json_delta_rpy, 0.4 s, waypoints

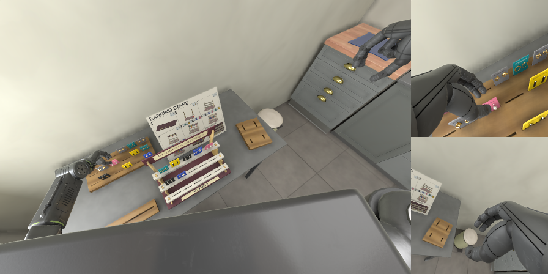R 360 -400 1371, 0 0 -100, 100 0 0, 36, tips 13 15 104, 20 63 105, 5 63 105, -9 34 56, -18 32 50. L 475 430 863, 12 -28 -95, -92 -40 0, 19, tips 13 -24 105, 20 -55 105, 6 -55 106, -8 -33 55, -18 -33 50. Base. Camera 119 -10 1575, 51 -7 -86, -14 -99 0

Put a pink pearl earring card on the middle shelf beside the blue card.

{"right": {"position": {"x": -0.1, "y": 0.1, "z": 0.1}, "rotation": {"roll": 0.1, "pitch": 0.0, "yaw": 0.0}, "thumb": {"thumb_x": 0.2, "thumb_y": -0.6, "thumb_z": 0.0}, "index": {"index_x": -0.1, "index_y": 0.6, "index_z": 0.0}, "middle": {"middle_x": -0.1, "middle_y": -0.3, "middle_z": -0.1}, "ring": {"ring_x": 0.4, "ring_y": -0.3, "ring_z": -0.3}, "little": {"little_x": 0.5, "little_y": 0.1, "little_z": -0.8}}, "left": {"position": {"x": 0.0, "y": -0.2, "z": -17.0}, "grip": 0.10, "thumb": {"thumb_x": 0.0, "thumb_y": -5.0, "thumb_z": 0.0}, "index": {"index_x": 0.0, "index_y": 5.0, "index_z": 0.0}, "middle": {"middle_x": -1.0, "middle_y": 6.0, "middle_z": 0.0}, "little": {"little_x": 0.1, "little_y": 0.0, "little_z": 0.1}}}
